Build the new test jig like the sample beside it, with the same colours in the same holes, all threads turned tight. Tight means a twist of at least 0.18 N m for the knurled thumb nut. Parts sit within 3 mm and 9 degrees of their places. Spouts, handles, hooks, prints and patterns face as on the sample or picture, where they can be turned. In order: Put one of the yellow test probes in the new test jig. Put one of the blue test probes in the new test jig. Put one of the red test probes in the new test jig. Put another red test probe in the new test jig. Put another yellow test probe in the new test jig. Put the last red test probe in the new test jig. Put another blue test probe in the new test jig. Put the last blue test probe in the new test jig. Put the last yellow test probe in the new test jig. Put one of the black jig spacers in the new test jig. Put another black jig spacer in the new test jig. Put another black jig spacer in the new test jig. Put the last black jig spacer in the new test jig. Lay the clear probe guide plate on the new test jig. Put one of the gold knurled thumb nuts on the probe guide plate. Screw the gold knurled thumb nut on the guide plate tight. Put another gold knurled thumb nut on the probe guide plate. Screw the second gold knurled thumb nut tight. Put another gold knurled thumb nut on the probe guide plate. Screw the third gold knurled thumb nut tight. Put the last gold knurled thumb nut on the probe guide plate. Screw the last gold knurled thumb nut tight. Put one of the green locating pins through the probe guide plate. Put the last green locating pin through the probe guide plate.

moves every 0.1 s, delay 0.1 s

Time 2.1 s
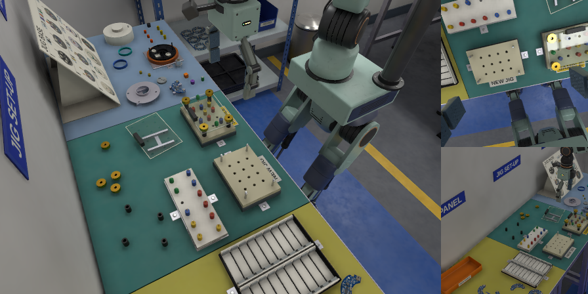C550 R506604393500600500451500587138e575516443

R499509491500500500460
R498519481500499500460
R496529471500498500460
R495535465500498500460
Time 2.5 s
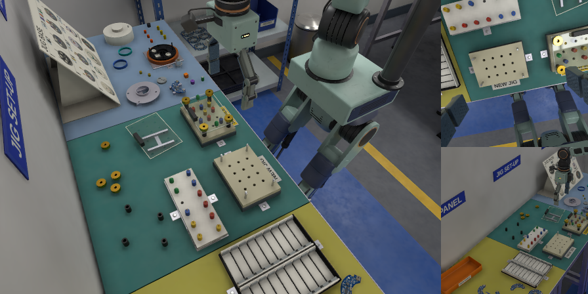C550 R505609387500600500451500587125e573516440

R494538463500498500460
R494539461500498500460
R495538461499498500460
R495538462499498501460
